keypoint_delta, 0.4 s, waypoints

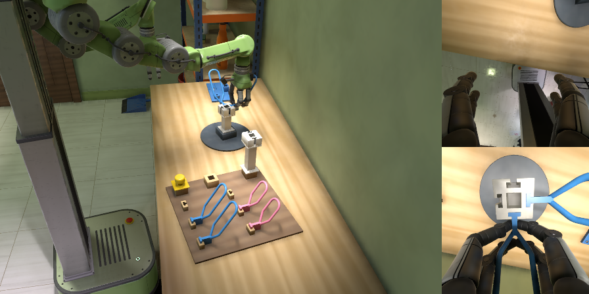R 87 794 1399, -3 100 0, -45 -1 89, 1, tips 19 -9 144, 18 8 144, -18 5 145, -18 -4 145. L -286 691 1517, 0 100 0, 33 0 -94, 126, tips 18 74 147, 18 -74 147, -18 -74 147, -18 74 147. Base. Camera 1737, 1 59 81, 100 -1 0

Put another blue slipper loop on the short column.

R500492500502499496498499504t500499500i500501500m500501500r500499500 L501500500499500500499500500
